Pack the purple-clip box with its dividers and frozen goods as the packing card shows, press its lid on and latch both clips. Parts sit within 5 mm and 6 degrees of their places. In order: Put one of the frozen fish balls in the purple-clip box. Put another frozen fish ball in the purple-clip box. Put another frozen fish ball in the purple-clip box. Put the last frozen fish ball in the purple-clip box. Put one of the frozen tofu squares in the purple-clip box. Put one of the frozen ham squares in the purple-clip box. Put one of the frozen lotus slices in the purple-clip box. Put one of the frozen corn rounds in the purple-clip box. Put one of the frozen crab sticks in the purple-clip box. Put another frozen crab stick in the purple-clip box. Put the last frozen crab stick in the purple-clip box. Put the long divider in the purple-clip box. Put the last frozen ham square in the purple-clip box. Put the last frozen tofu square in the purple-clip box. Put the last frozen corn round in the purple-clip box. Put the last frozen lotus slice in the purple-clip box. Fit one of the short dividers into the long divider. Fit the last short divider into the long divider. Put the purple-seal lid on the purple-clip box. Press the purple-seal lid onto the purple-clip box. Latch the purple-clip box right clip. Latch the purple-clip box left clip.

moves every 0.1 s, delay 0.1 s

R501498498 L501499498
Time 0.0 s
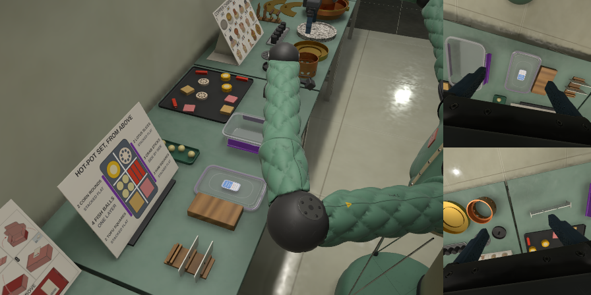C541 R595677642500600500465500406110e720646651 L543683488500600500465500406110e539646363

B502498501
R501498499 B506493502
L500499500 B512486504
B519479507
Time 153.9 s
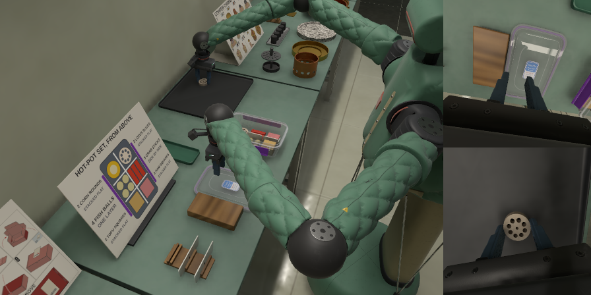C541 R478756660500600500408500539046e597661685 L498726477500600501539500592030e551665361

R503468497
R506461491e499484496
R512465477
R518476463
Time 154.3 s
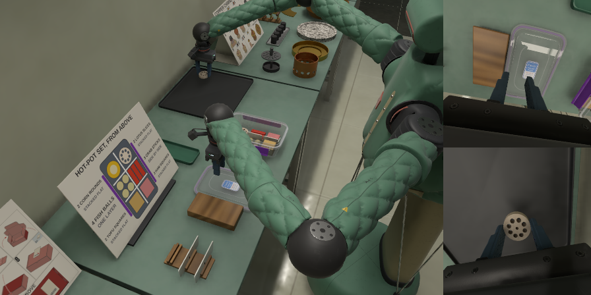C541 R479742657500600500408500539046e599655685 L498726477500600501539500592030e551665361

R521487455
R521492454
R522494453500500500500e492492492
R523494453
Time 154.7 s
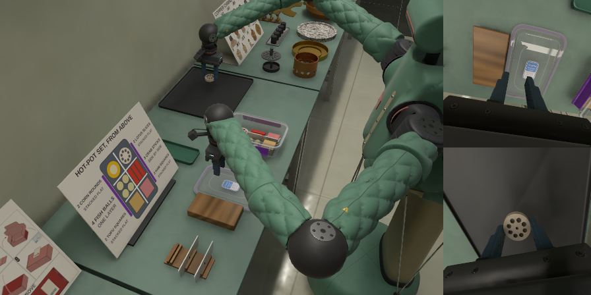C541 R488737637500600500408500539046e601649686 L498726477500600501539500592030e551665361

R523494453
R523493453
R523494454e488494489
R523495453e486493487
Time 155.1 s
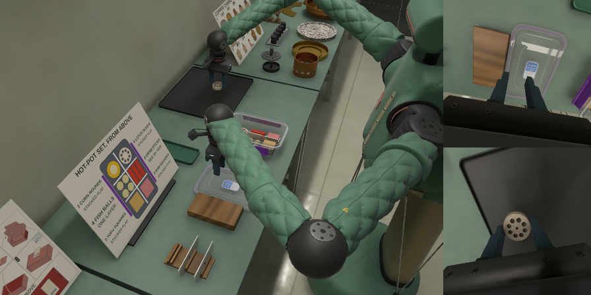C541 R497735617499600501408499539046e600645683 L498726477500600501539500592030e551665361

R523494453e484492485
R522493454
R523494453
R523495454
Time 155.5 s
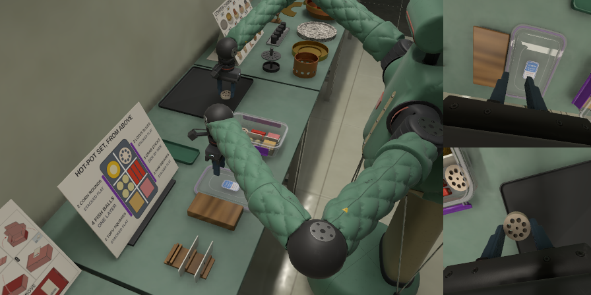C541 R506733596500600501408499539046e596640679 L498726477500600501539499592030e551665362

R522494455e481494481
R522493455e480493479
R523493453e479493477
R521495456e479495477
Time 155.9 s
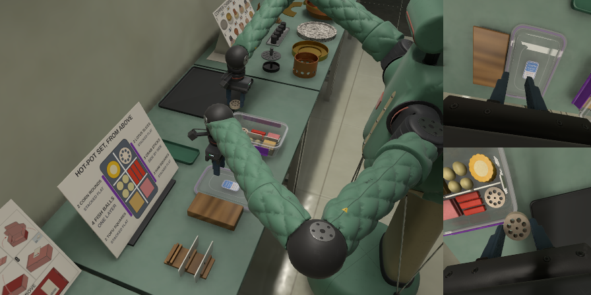C541 R516731575500600500408500539046e590635671 L498726477500600501539500592030e551665362

R516503468e481501481
R511510482e485506488
R505508493
R502501498
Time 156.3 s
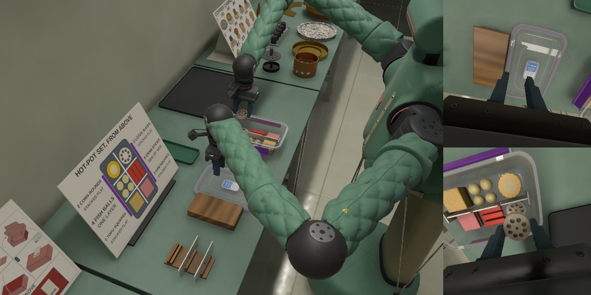C541 R521733563500600501408500539046e583633664 L498726477500600501539499592030e551665362

hold
hold
R501513501500499500500
R501527502
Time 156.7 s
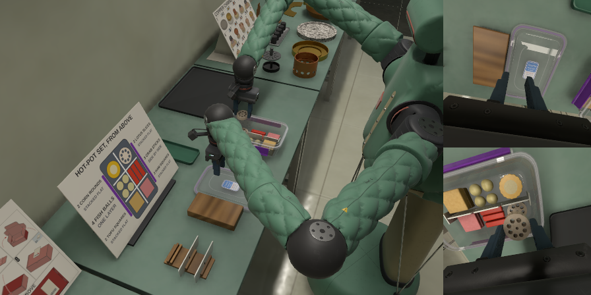C541 R521734562500600500408500538046e583633664 L498726477500600501539500592030e551665362

R501534502
R501533501e488520496
R502528501e489517495
R502519501e491513495
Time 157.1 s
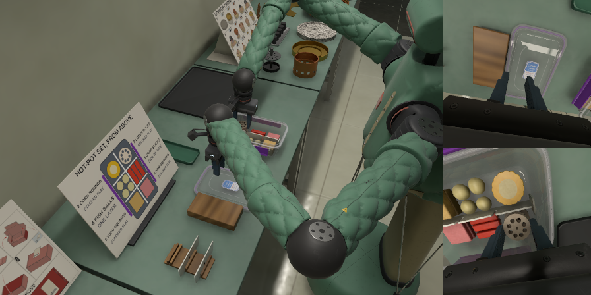C541 R521749563500600500407500538046e579641663 L498726477500600501539500592030e551665362

R501509500
R501503500500500500509
hold
R501498501
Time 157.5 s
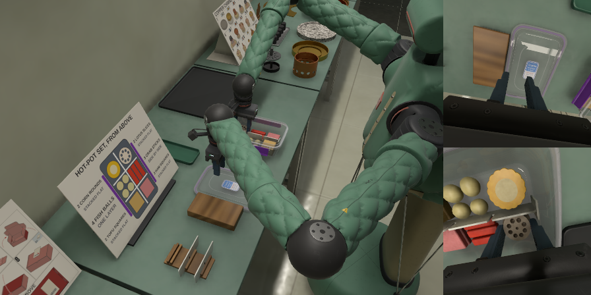C541 R521753563500600500407500538046e577643662 L498726477500600501539500592030e551665362

hold
hold
hold
R501487500 L499499494499505500497
R501474500 L497500487499510500500
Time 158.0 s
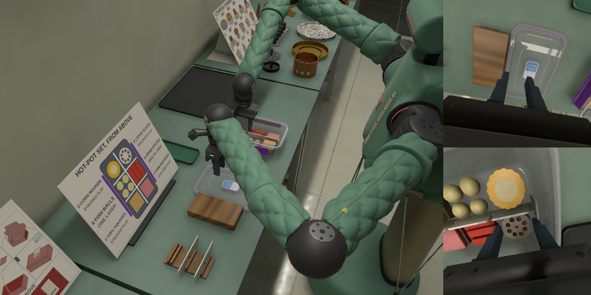C541 R521753563500600500407500538055e577643662 L498726477500600501539500592030e551665362

R502461500 L495501480500514500500
R501453502500502500475e510481502 L493502476500517500500
R497456508500507500500e511482503 L493501475500518500500
R492464515500512500500e511487505 L493501475500519500500
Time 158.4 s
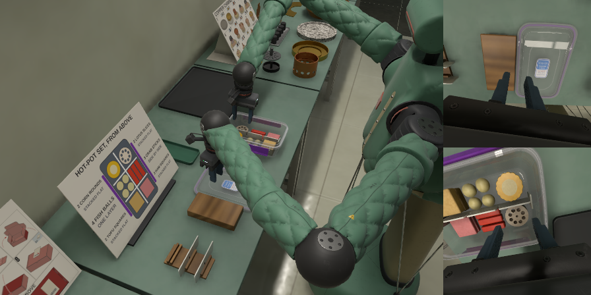C541 R521737563500600500408500539055e582636664 L495727468500600500557500582027e556667357

R489479520500515500500e508494506 L492502476500518500500
R487490523500518500500e505499505 L492502475500518500500
R488496523500518500500e503502504 L492502475500518501500
R488496522500518500500e503502504 L493502475500519501500
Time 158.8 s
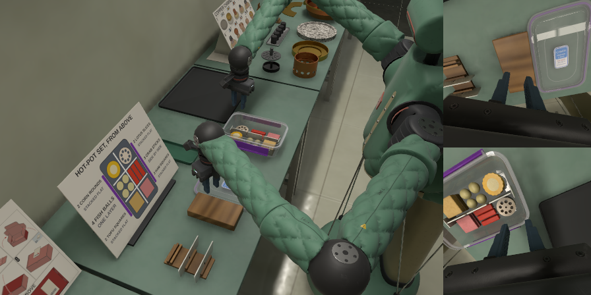C541 R517727571500600500419500558030e588631667 L491728457500600500578499563027e562669352

R488496522500519500500 L494502474500519500500
R488496522500518500500 L493502475499518500500
R489496522500518501500 L493502475499518500500
R488496522500519501500 L493502476500519500500
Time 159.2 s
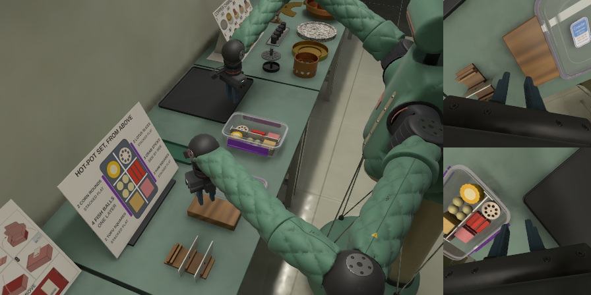C541 R511726580500600500438500579030e591631670 L488730446500600500592500538027e568672348

R488496522500518500500 L492501475500518500500
R488496523500518500500e499500499 L492501474500518501500
R488496522500518500500 L493502475500519501500
R488496522500518500500 L493502475500519500500
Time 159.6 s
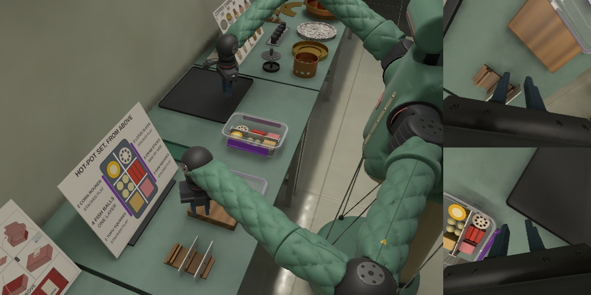C541 R505725590500600500463500593030e594630672 L484732434500600500599500511027e573674344

R487496523500519500500 L493502475500519500500
R487496523501519501500 L493502475500518500500e504498498
R488496522501518501500 L493502475500518500500e502499499
R489495522500518500500 L493501476499517501500
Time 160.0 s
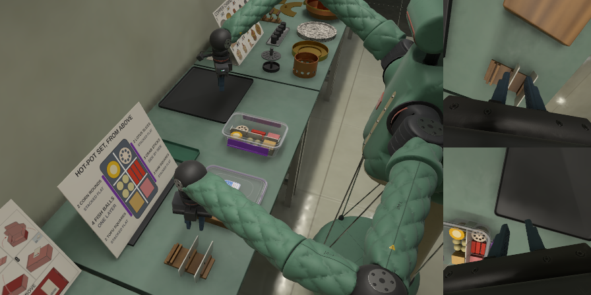C541 R499724599500600500491500600030e595630673 L480734423500600501598500482027e578674341

R489496522500518500500 L495508482499513500500
R488496522500518500500e494500496 L497512489500508500500
R488497522500518500500 L500508495500504500500
R489497521500517501500 L501501499
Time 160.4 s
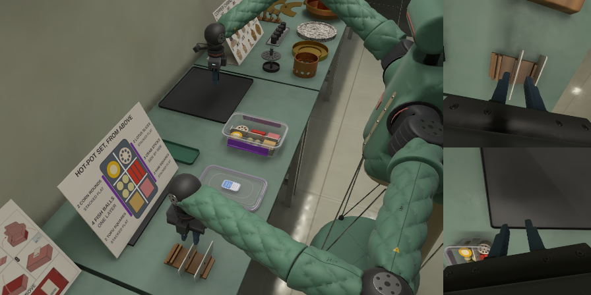C541 R493722609500600500518500598030e596629674 L477737415500600500593500463027e580675340

R492504516500514501500
R495510510500509500500
R498508505
hold
